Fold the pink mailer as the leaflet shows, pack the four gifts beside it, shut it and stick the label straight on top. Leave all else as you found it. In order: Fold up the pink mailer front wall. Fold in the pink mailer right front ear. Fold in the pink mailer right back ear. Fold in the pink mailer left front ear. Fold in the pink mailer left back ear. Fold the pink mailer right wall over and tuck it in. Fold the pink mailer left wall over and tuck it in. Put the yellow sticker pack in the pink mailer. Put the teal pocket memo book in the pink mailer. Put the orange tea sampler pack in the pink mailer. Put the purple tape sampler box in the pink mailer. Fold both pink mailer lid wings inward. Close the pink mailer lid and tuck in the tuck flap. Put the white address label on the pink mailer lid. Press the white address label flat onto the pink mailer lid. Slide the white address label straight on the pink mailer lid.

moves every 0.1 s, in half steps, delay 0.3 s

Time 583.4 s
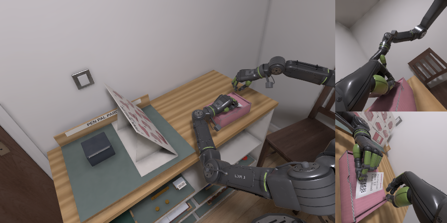C541 R572662470482593531406474524004t515538624i523557626m506557626r490540566l479539560e674635424 L567672449571556542450583475000t516455622i517446624m507455563r490457556l478458551e526669352

L494496501
L500496498500502500500
hold
hold
R485508492
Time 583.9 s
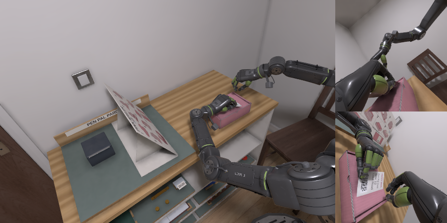C541 R572662470482593531406474524004t515538624i523557626m506557626r490540566l479539560e674635424 L565672450573556540449583476000t516455622i517446624m507455563r490457556l478458551e527667354

R469520487
R463524484500498500500
R463522486
R463522486 L502498498
R468522487502500500500
